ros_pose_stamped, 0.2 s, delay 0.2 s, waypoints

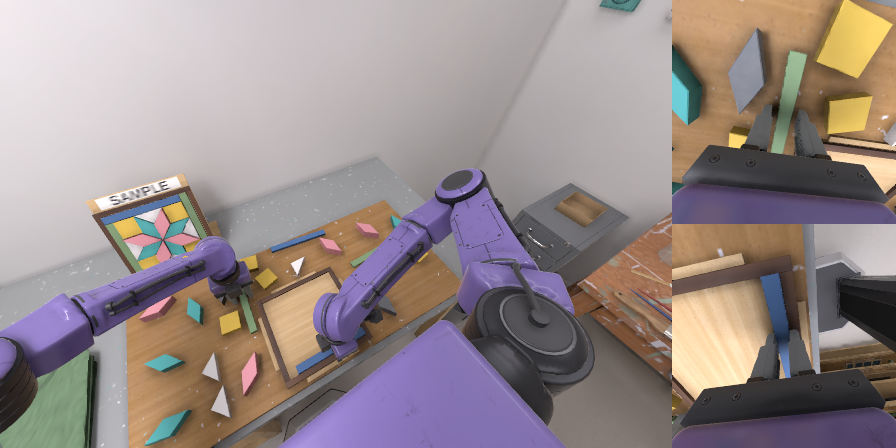R 253 -134 39, 0 0 -100, -100 7 0, 18. L 514 22 34, 0 0 -100, -8 -100 0, 34. Base. Camera 115 -41 719, 53 -34 -77, -54 -84 0
right_pose: {position: {x: 0.2530, y: -0.1342, z: 0.0392}, orientation: {x: -0.683, y: 0.730, z: 0.001, w: 0.001}}
right_gripper: {position: 0.0179}
left_pose: {position: {x: 0.5138, y: 0.0223, z: 0.0338}, orientation: {x: 0.999, y: -0.040, z: -0.001, w: 0.000}}
left_gripper: {position: 0.0336}
base: {forward: 0.0000, left: 0.0000, turn_left: 0.000}

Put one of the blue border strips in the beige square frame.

right_pose: {position: {x: 0.2533, y: -0.1353, z: 0.0394}, orientation: {x: -0.683, y: 0.730, z: 0.000, w: -0.003}}
right_gripper: {position: 0.0317}
left_pose: {position: {x: 0.5136, y: 0.0222, z: 0.0339}, orientation: {x: 0.999, y: -0.036, z: -0.001, w: 0.001}}
left_gripper: {position: 0.0000}
base: {forward: 0.0004, left: 0.0000, turn_left: 0.000}
